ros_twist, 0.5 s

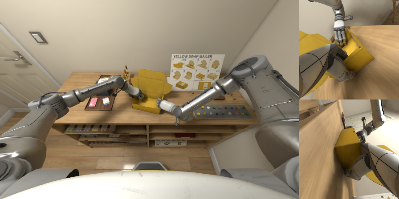R 587 -94 21, 73 8 -68, 20 92 32, 12, tips 16 35 133, 24 62 133, 6 64 135, -11 70 132. L 633 100 29, 20 -13 -97, 24 97 -9, 27, tips 15 -30 134, 24 -73 135, 6 -73 135, -11 -71 131. Base. Head 0 52. Camera 128 0 667, 61 0 -79, 0 -100 0

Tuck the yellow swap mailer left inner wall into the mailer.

right_twist: {linear: {x: 0.000, y: 0.000, z: 0.000}, angular: {x: 0.00, y: 0.00, z: 0.00}}
right_gripper: {position: 0.013}
right_thumb: {thumb_x: 0.000, thumb_y: 0.000, thumb_z: 0.000}
right_index: {index_x: 0.001, index_y: 0.006, index_z: 0.002}
right_middle: {middle_x: 0.000, middle_y: 0.003, middle_z: 0.000}
right_ring: {ring_x: 0.000, ring_y: -0.003, ring_z: -0.001}
left_twist: {linear: {x: 0.002, y: 0.009, z: -0.006}, angular: {x: 0.03, y: 0.02, z: 0.00}}
left_gripper: {position: 0.007}
left_thumb: {thumb_x: 0.002, thumb_y: -0.012, thumb_z: -0.005}
left_index: {index_x: 0.000, index_y: 0.008, index_z: -0.003}
left_middle: {middle_x: 0.000, middle_y: 0.008, middle_z: -0.002}
left_ring: {ring_x: 0.000, ring_y: 0.006, ring_z: -0.002}
cmd_vel: {linear: {x: 0.000, y: 0.000}, angular: {z: 0.000}}
head: {pan: 0.00, tilt: 0.00}
